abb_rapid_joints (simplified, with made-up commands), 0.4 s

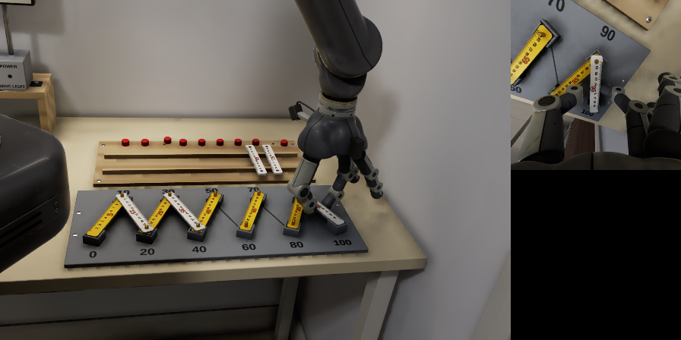R joints 6 53 -21 97 19 40 -25, 599 -211 30, 3 -1 -100, 88 -47 3, 16, tips 0 -22 176, 30 111 168, 0 17 179, -30 111 168. Torso joints 784. Camera -144 -406 520, 79 35 -50, 45 -89 10
MoveAbsJ [5.6,53.0,-20.8,96.5,19.4,39.8,-25.2], v10, fine, tool0;
g_MoveTo 16.2;
Set_thumb [0.0,-22.4,176.1];
Set_index [30.3,110.7,167.9];
Set_middle [0.0,17.0,178.7];
Set_ring [-30.3,111.0,167.7];
Set_torso [783.8];

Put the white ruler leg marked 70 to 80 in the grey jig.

MoveAbsJ [5.1,51.7,-21.3,97.0,18.7,40.7,-25.0], v30, fine, tool0;
g_MoveTo 26.6;
Set_thumb [0.0,-26.4,176.1];
Set_index [30.3,119.7,161.9];
Set_middle [0.0,23.9,178.6];
Set_ring [-30.3,119.9,161.7];
